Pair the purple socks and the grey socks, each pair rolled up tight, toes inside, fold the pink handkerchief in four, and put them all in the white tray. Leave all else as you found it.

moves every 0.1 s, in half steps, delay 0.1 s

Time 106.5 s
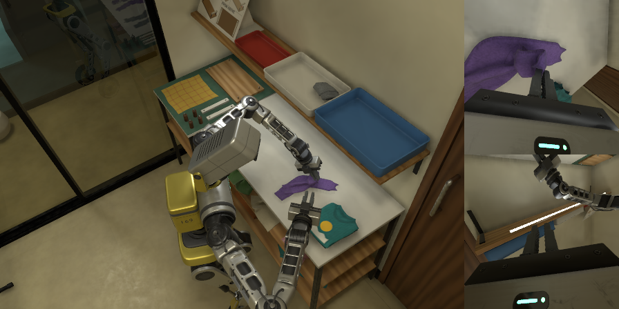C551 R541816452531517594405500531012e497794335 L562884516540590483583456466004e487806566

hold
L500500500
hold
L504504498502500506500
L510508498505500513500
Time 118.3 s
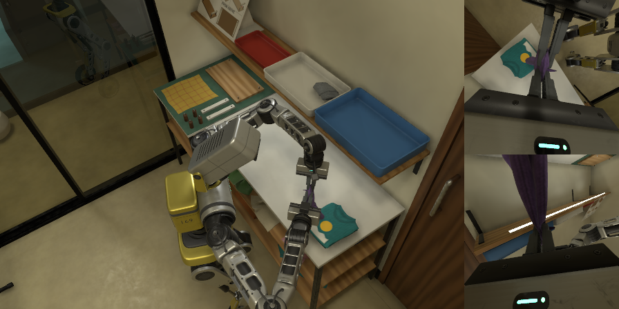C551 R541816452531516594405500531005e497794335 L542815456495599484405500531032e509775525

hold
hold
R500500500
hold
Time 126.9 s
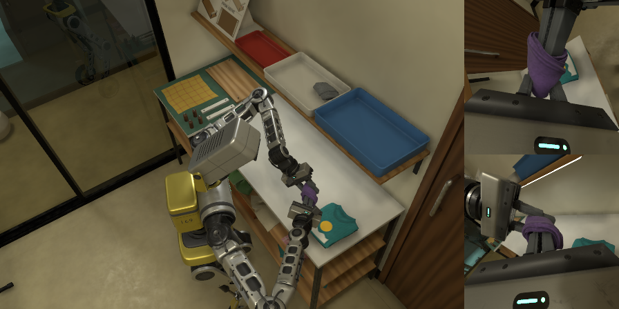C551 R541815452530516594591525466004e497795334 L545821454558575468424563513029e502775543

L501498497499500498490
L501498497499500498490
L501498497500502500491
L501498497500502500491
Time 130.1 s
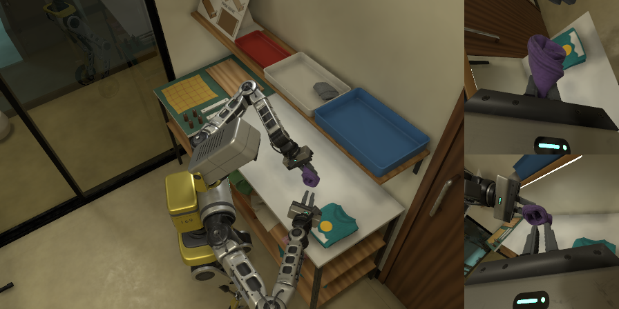C551 R541816452530516594591526466012e497795334 L547820480559577474423563511013e486777563

L453454580513484501500
L451452581514484503500
L450452582514484503500
L451452581514484503500e434486528
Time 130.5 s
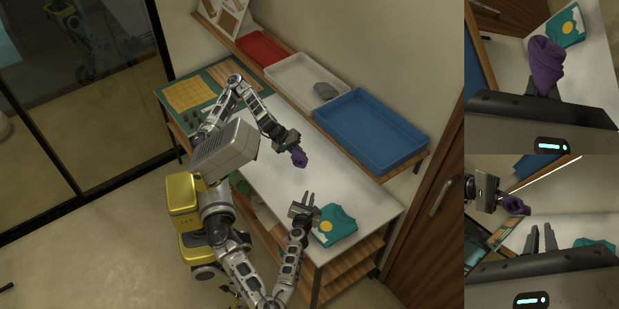C551 R541816452530516594591526466012e497795334 L536809498560579489421561508013e472774571

L451452581514484503500
L450452582514482503500
L450452582512482504500
L451452581512484504500
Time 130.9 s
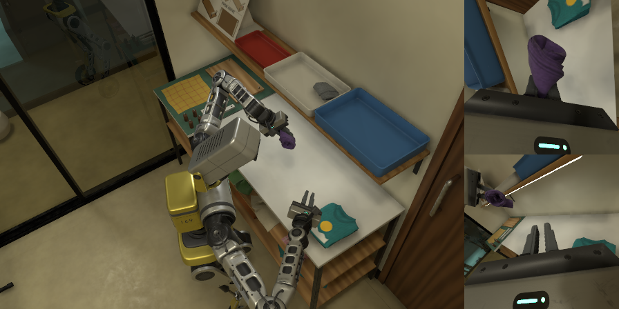C551 R541816452530516594591526466012e497795334 L525799516560580504420560504013e458774576

L456450581513484501500
L470446580514484498500
L491444577514482496500
L516440574515482494500e490488498
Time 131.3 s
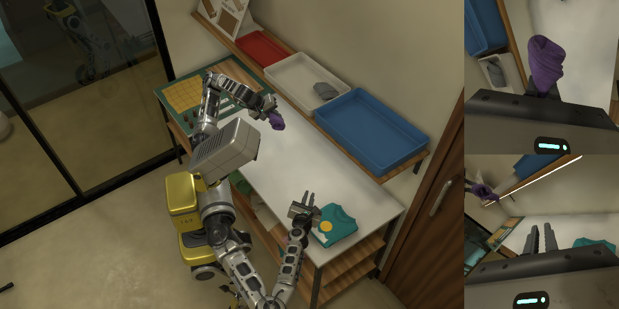C551 R541815452530516594591526466012e497795334 L518788534559579518420560500013e450776579

L536436570513484490500
L545434566512486488500
L546440563512488488500
L535454548511490489500
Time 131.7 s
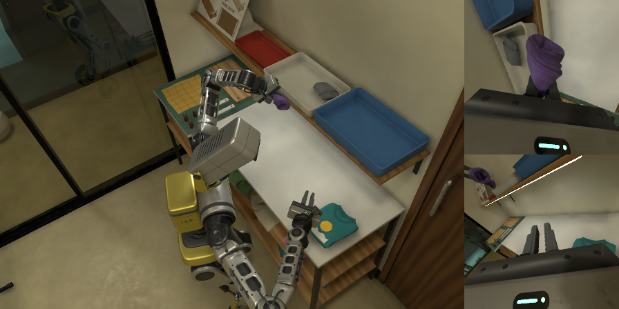C551 R541816452530516594591526466012e497795334 L525774549561572532424565497013e451773577

L524470531508492492500
L512484514
hold
L500498500499500498500
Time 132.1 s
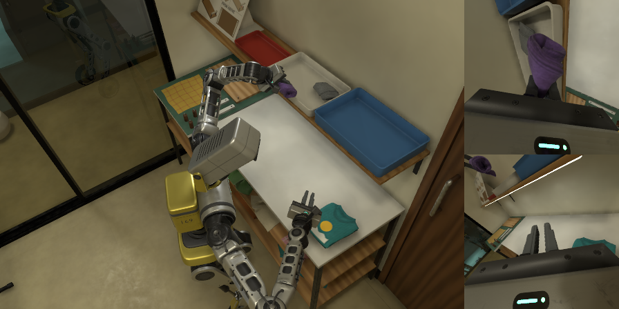C551 R541816452530516594591526466012e497795334 L530768555563568538427569497013e453771576

L500500500
hold
hold
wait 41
L513500505493492499500
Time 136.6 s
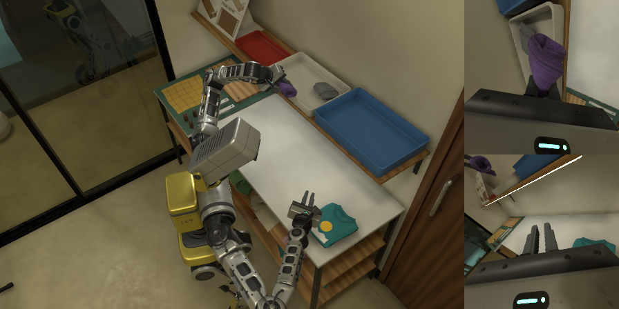C551 R541816452530516594591526466012e497795334 L530768555563568537428569497013e453772577

L531502511484484498500
L553508519474476500500
L570514527468470500500
L577524533469474504500e546488481
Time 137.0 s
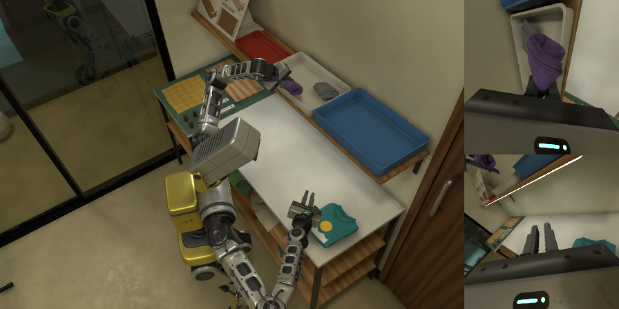C551 R541816452530516594591526466012e497795334 L538769558558573535430567476013e460769574

L576534536474480506500e544492482
L564544534482488510500
L550554527488496514500
L528556516492500512500
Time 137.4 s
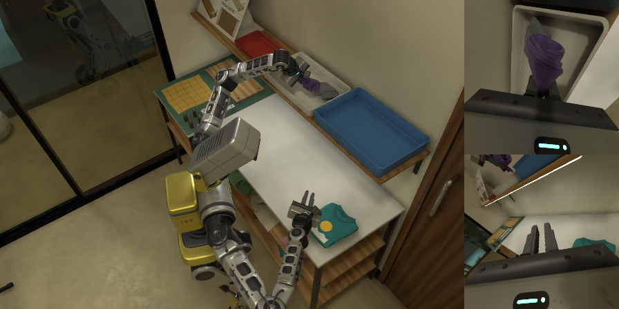C551 R541816452530516594591526466012e497795334 L554778566548583529430556457013e469769570

L506554504495500509500
L492546497
L488536492499500503500
L489526494
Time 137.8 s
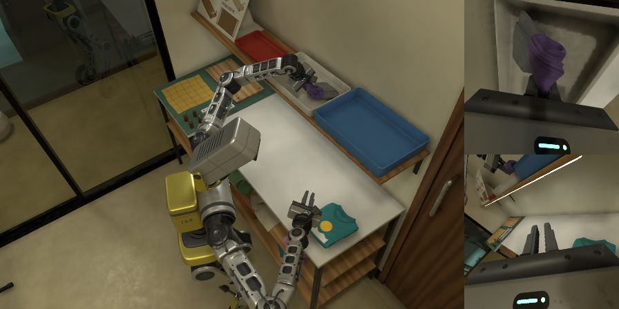C551 R541816452530516594591526466012e497795334 L555789567544586526427551455013e469773572

L492516497
L497508497498500501500
L499502498
hold
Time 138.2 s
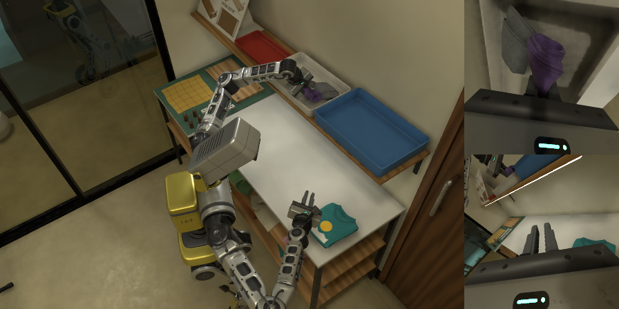C551 R541816452530516594591526466012e497795334 L553792566543586526426550455013e468774573

hold
L500500500500500500540
L500500500500500500540
L500500500500500500540
L500500500500500500514
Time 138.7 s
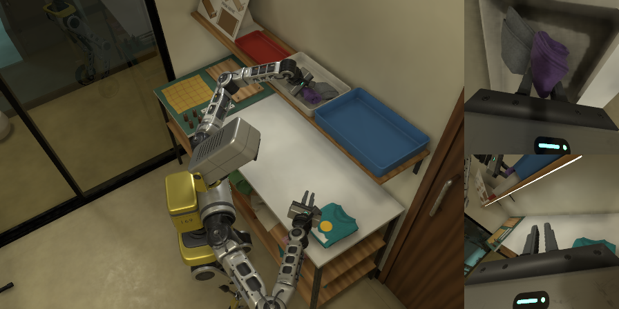C551 R541816452530516594591526466012e497795334 L554792566543586526426550455056e468774573

hold
hold
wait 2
R500500500494496481500 L497498503
R500500500483490449500 L492494508
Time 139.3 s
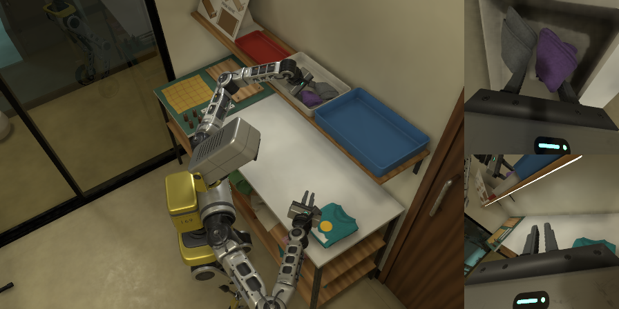C551 R541816452530516594591524467012e497795334 L553792566543586526426550455060e468775573

R500500500476488426500 L486484512
R500500500475486419500 L478472516
R500500500475486419500 L469458515502500495500
R500500500473486420500 L464442508507500491500
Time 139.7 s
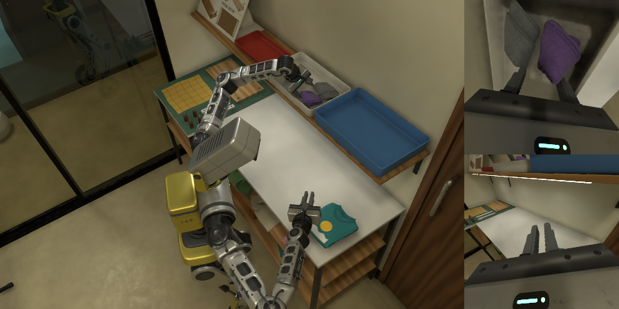C551 R541816452530516594591466477012e497796334 L550787569544586526426551456060e464774574

R498500501473486420500 L455434497506498489500
R500500500475486419500 L448438485504494488500
R500500500475486419500 L440456471500490489500e466490506
R500500500473486420500 L428482458493484494500e466494506
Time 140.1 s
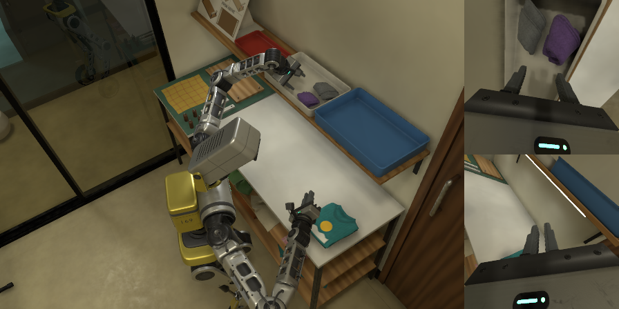C551 R541816452530516594554416497012e497796334 L539774567551581530433559455060e457772576

R500500500474486422500e499508498 L421502451486480497500
R500500500476486421500 L418512448482478499500
R502500499475488419500 L419518445482478499500
R500500500473488420500e499510498 L424520443482478499500e468492507
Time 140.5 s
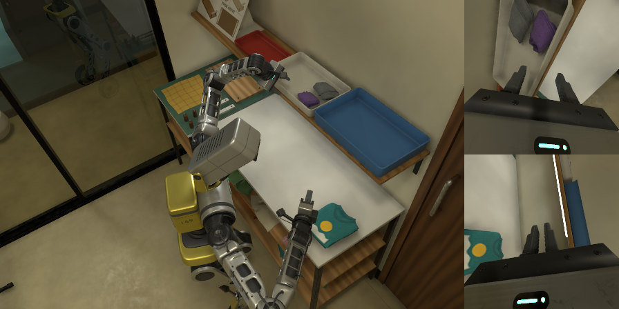C551 R541816452530516594495402519012e497798334 L521774556549582530443556440060e451773577

R498500501473486420500 L443528441480478500500e478490500
R499502498473486420500e497510499 L473538435478478500500e499490498
R502500499476486421500 L504550431478478498500
R502500499476486421500 L526556426480478498500
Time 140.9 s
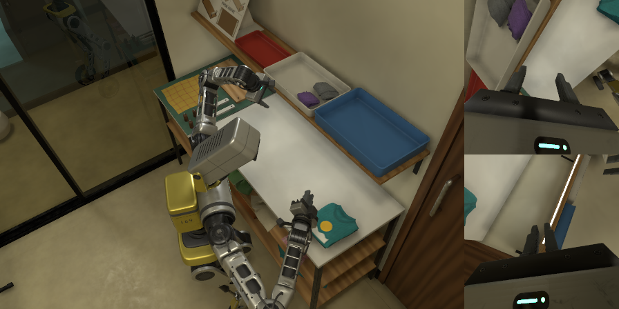C551 R541816452531516594437430533012e496800334 L512781542546585526455547424060e449771577

R500500500473486420500 L536560424479478496500
R500500500473484420500 L540562425479478496500
R500498500473484420500e497514499 L541560427479478496500e550480479
R502500499473484420500 L539560427478478494500
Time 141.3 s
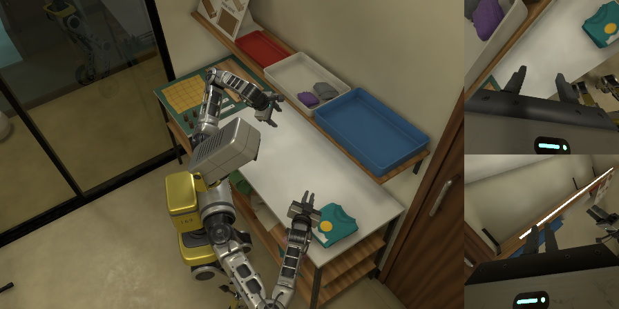C551 R541815452531516594407486533012e497799334 L520794526544587520471535411060e460766573

R499502498472484418500 L539560427478478494500
R500496500474486416500 L540560429479480496500
R500500500474486418500 L534568442480478498500
R500500500475486419500 L529576460481476501500
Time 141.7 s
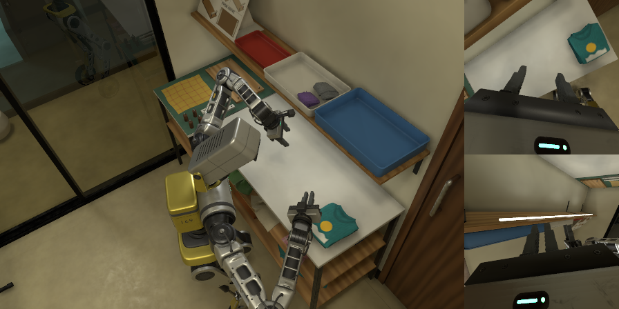C551 R541815452531516594415550519012e496802334 L528808510544589514488521403060e473766566

R500500500475486419500e497508499 L523586477483478505500e526514494
R500500500473486420500 L517594495482478508500e528542504
R499500498473486420500e498506501 L513594505484476509500e518538512
R500500500472484418500 L512594508485476511500e523548508
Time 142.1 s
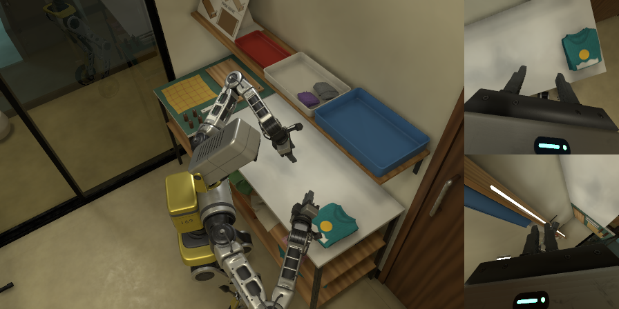C551 R541815452531516594460592497012e496802334 L533827506538592509505508400060e480772566

R500502500473484420500 L510576504489482509500
R503500501475486419500e500510500 L506554504492488506500e509524505
R500500500480490437500 L503530503494492502500e503516503
R499500498490494470500 L501510502
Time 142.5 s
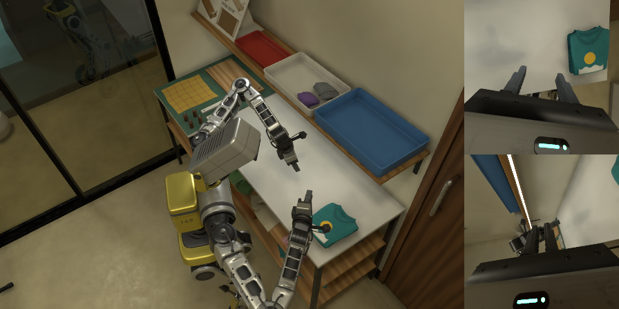C551 R541816452530516594519595477012e496804334 L534843508531595506518501402060e483780567

hold
L500500500
hold
hold
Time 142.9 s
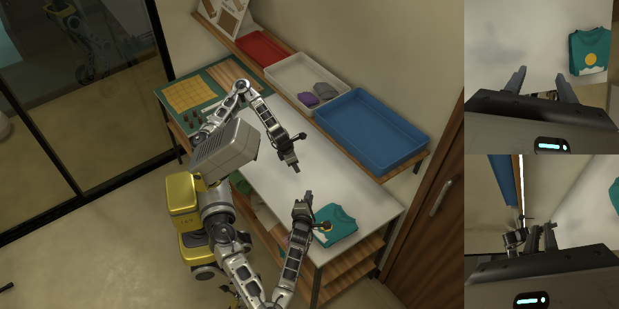C551 R541816452530517594527593475012e496804334 L534843508531595506518500402060e483780567

B496500500
B486500500
B471500501
L495498498500500500500 B457500501
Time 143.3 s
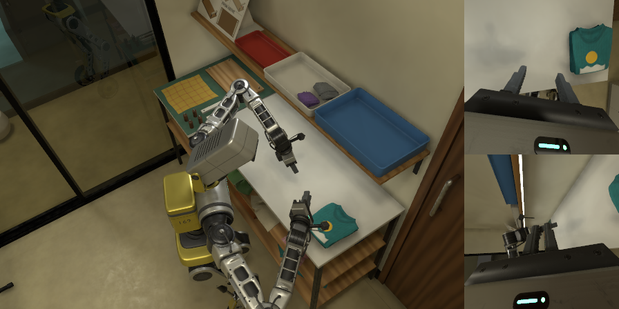C551 R535816451530517594526593475012e490804333 L529844507531595506519500402060e476780566

B448500501
B444500501
B445500501
B451500500
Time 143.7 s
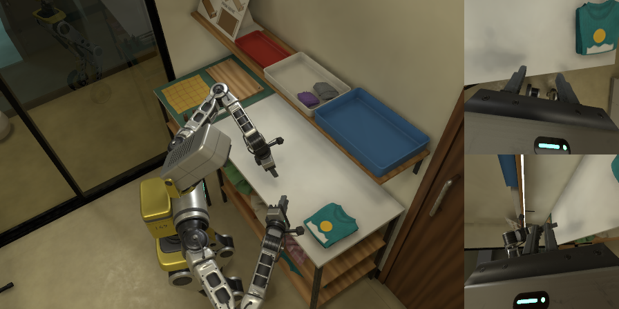C551 R511816447530517594527593475012e467804329 L504843502531595506519500402060e452780561

L503500501 B461500500
B474500500
B489500500
hold
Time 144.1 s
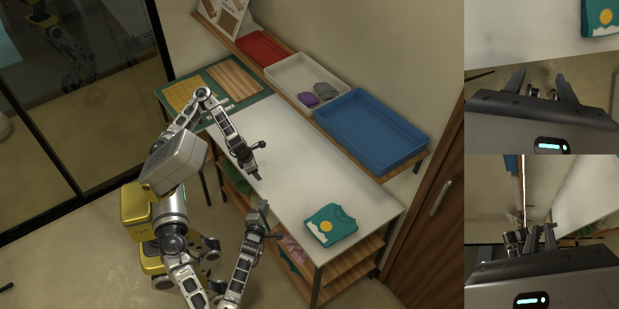C551 R498815444530516594527593475012e454804326 L492843500531595506519500402060e440780559

hold
B499500500
R494506502496498500500
R492516508487494499500
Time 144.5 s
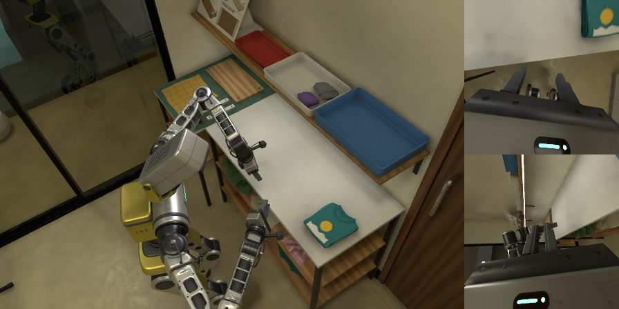C551 R498816444529518594527593474012e455804326 L492843500531595506519500402060e440780559

R490530513477490497500
R489542515469486493500
R484552513460482493500
R485558506453480491500e539484527
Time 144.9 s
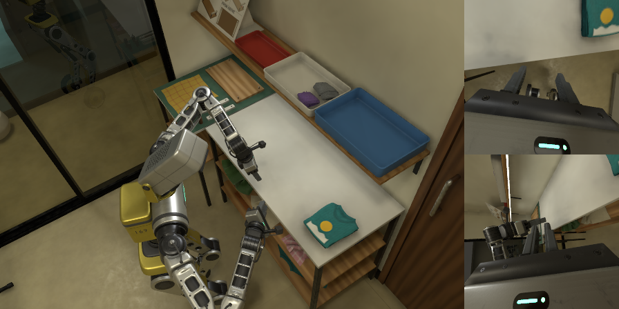C551 R496825447520538590534583457012e460803330 L492843500531595506519500402060e440780559

R488562498446480490500
R492560486441480488500
R500554474440482486500
R507546465439484484500
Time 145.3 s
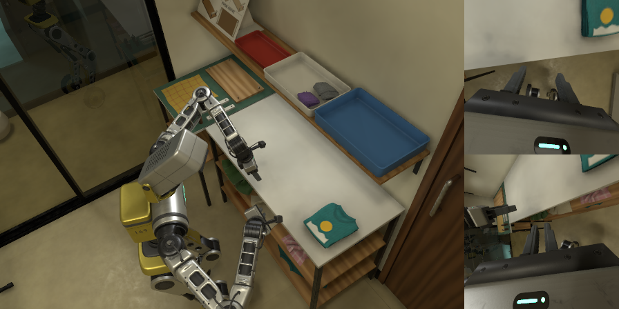C551 R494838445514572568549555433012e469799337 L492843500531595506519500402060e440780559

R511536459441486483500e535468537
R516524456445490482500e531464537
R518512456450492484500
R518504460458494487500
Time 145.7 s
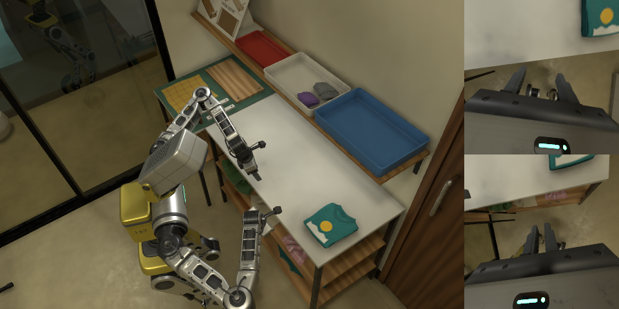C551 R497844435520592535561517422012e476792345 L492843500530595506519500402060e440780559

R516498470468496490500
R509498481480498493500
R504500490490500498500
R501500497
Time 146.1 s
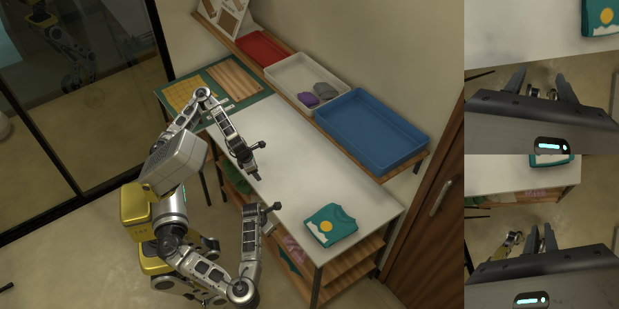C551 R500843430524595519563500422012e478789348 L492843500531595506519500402060e440780559

hold
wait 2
R500502500 L500502500
R500510500e499512498 L500510500e500510500
R500522500e499524498 L500522500e500522500
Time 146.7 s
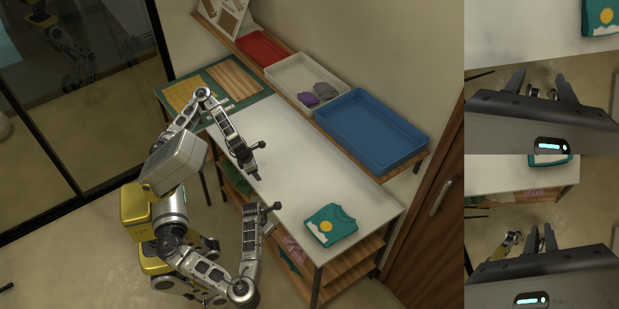C551 R500844430524595519562500422012e478790348 L492844500531595506519500402060e440781559

R500532500e499534498 L500532500e500534500
R500540500e499540498 L500542500e500540500
R500550500e500546500 L500550500e502546499
R500552500e500546500 L500550500e502546499
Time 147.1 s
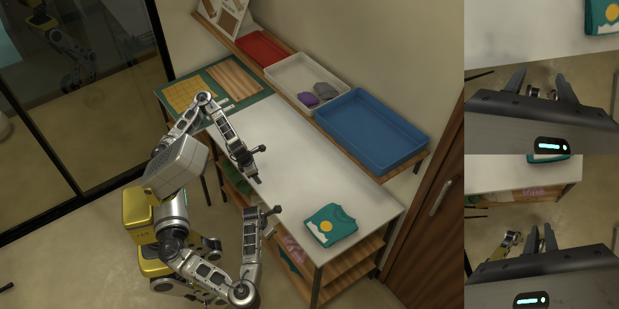C551 R500852430524595519562500422012e478799348 L492852500531595506519500402060e440790559

R500548500e500546500 L500548500e502546499
R500542500e500544500 L500544500e500544500
R500544500e500544500 L500544500e500544500
R500544500e500544500 L500544500e500544500
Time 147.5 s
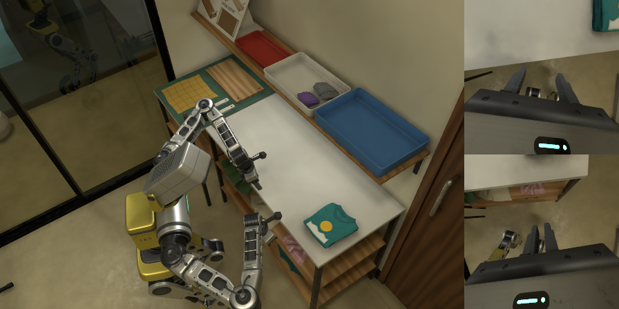C551 R500863430524595519562500422012e478809348 L492863500531595506519500402060e440800559

R500544500e500542500 L500542500e500542500
R500542500e500542500 L500542500e500542500
R500540500e500542500 L500540500e500542500
R500540500e500540500 L500540500e500542500
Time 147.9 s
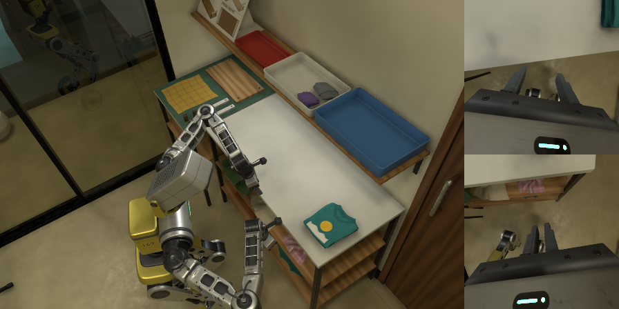C551 R500873430524595519562500422012e478819348 L492872500531595506519500402060e440810559

R500542500e500540500 L500542500e500542500
R500542500e500542500 L500542500e500542500
R500540500e500542500 L500540500e500540500
R500538500e500540500 L500538500e500538500
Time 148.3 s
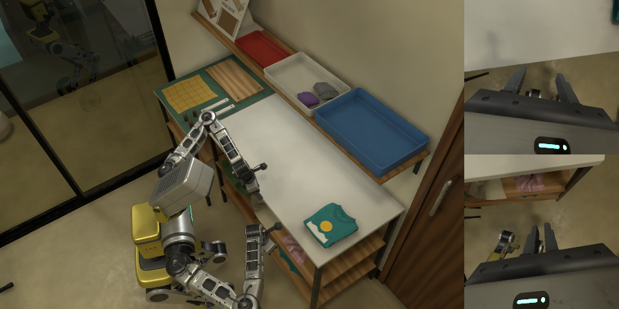C551 R500882430524595519562500422012e478828348 L492882500531595506519500402060e440819559

R500536500e499538498 L500538500e500538500
R500534500e499536498 L500534500e498536501
R500526500e497532499 L500526500e497532499
R500516500e500520500 L500514500e496520502
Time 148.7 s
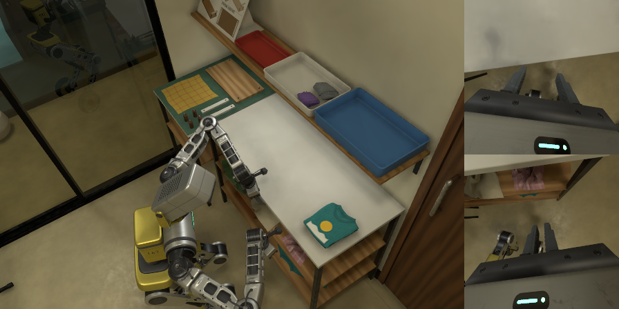C551 R500890430524595519562500422012e478836348 L492890500531595506519500402060e440827559

hold
hold
R500502500
hold
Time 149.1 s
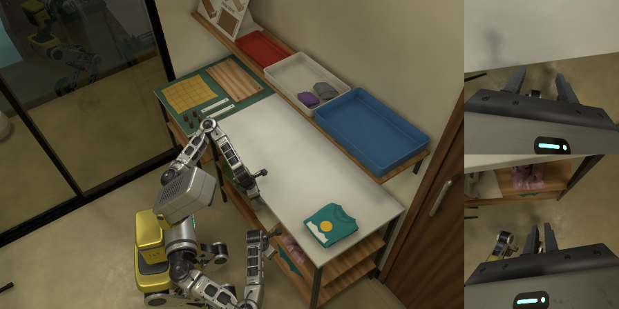C551 R500891430524595519562500422012e478836348 L492891500531595506519500402060e440828559

hold
R504508505502500499522 L499510487501500497475
R509518511503500497500 L498520470
R518532516504500494500 L496532450500500496500
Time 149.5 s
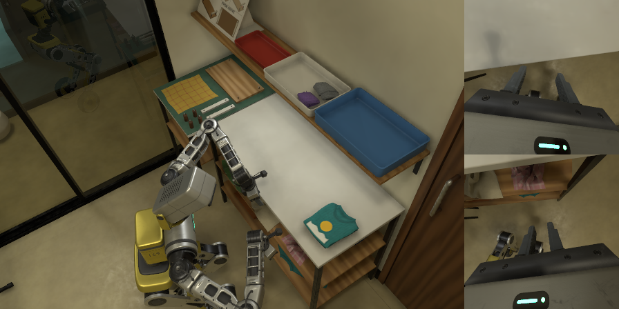C551 R501893432525595520562500422034e479837349 L492893497532595506519500402035e443828557

R523544523506500493500 L495542435501500491500
R527550528506500493500 L494550424502500490500
R527552528508500492500 L495554420502500490500
R523560525507498491500 L497560430502500488500e558528432
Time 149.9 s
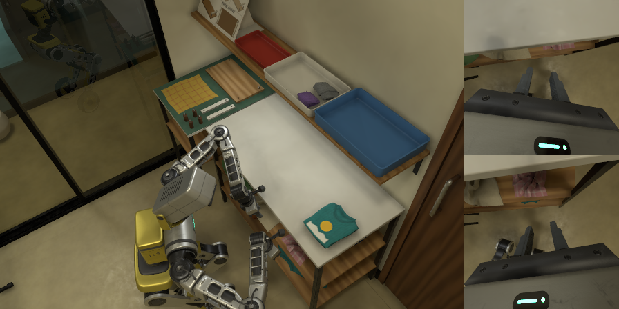C551 R506903437530592524563500422034e482843353 L491903481538592508519501402035e456832544

R521568519507500491500 L497568445501500487500e547536441
R515578515509500490500 L500578468501500487500e535548453
R510588509510500487500 L503588486502500488500
R508594503510500487500 L506594498502500488500
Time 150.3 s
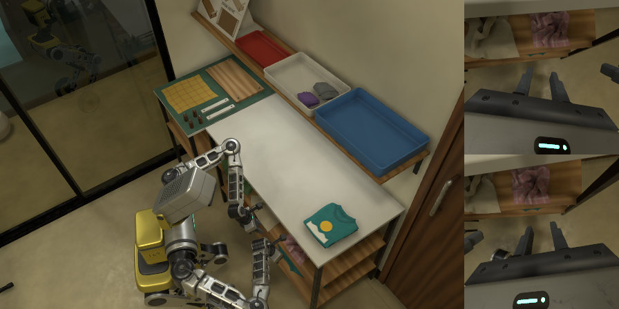C551 R510921441537588530563500422034e483854355 L491921473546588509519500402035e465842534

R508596503509500490500 L506596504503502486500
R509594507509500490500 L512594508503502486500e505566481
R515590511507500491500 L520590511502500488500e500560485
R528582516506500493500 L534580520501500493500e495550493
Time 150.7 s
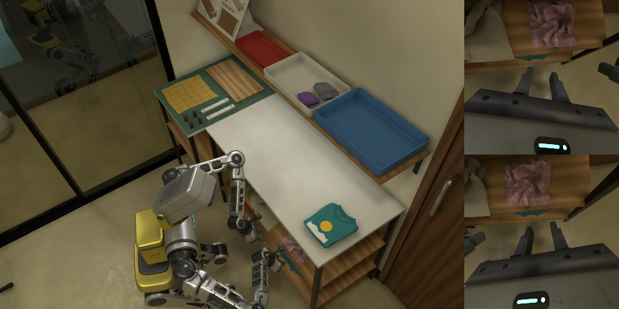C551 R513941442543583535563500422034e482867357 L494942474555583511519500402035e466857529

R542574524 L547572530500500496500e494534500
R548564528 L554564536
R548554528 L553556534
R537540521 L544540527
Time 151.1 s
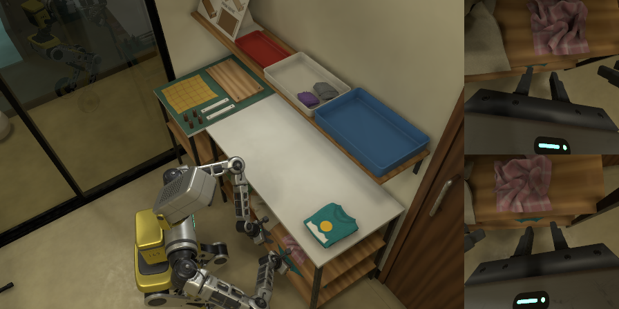C551 R523956448544582536563500422034e483875367 L505956481556582511519500402035e464865530

R526526515 L529526518
R514512507 L512512508
hold
L500500500
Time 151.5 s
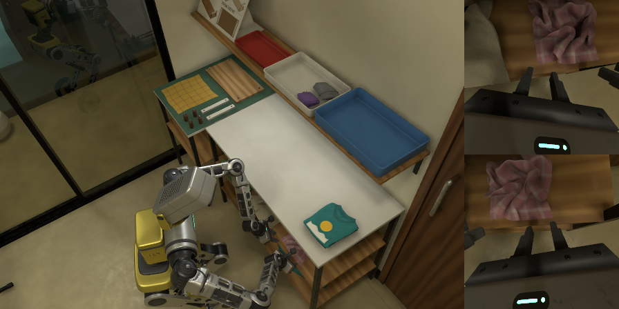C551 R526960450545582536563500422034e484877371 L509960484557582511519500402035e464867530

hold
R500500500500500500497 L503500501500500500496
R505504502 L508502503
R512508504 L516506506
R520514507 L526514511e503502492
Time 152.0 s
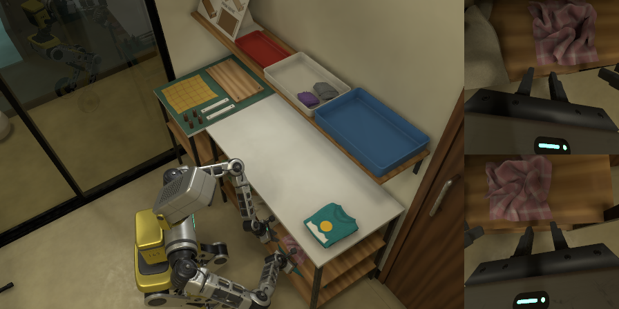C551 R527961451544582536563500422034e484877373 L511961485557582511519500402031e464867529

R528518510 L536518513e502502490
R527518513 L538516512e501508491
R524514510 L532514508e501508491
R519510509 L525510503e504504488
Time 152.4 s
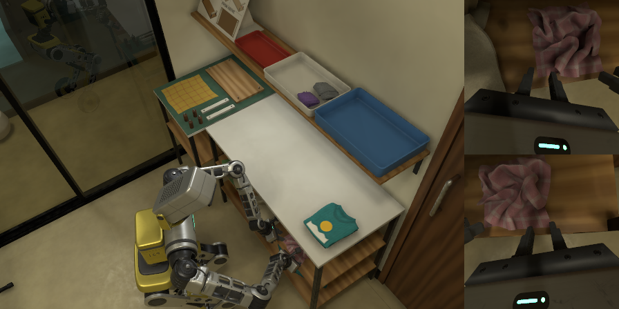C551 R533964453544582536563500422031e485878378 L519964487556582511519500402031e464868527

R515506509 L522506500
R509504505 L514504498
R505502502 L510504498
R503500503
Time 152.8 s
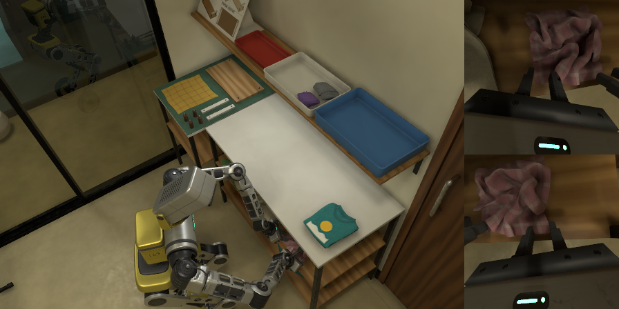C551 R535965454544582536563500422031e485879381 L522965487556582511519500402031e465869525

hold
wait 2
R500502500
R502506499 L501504502
R502510499 L501510502
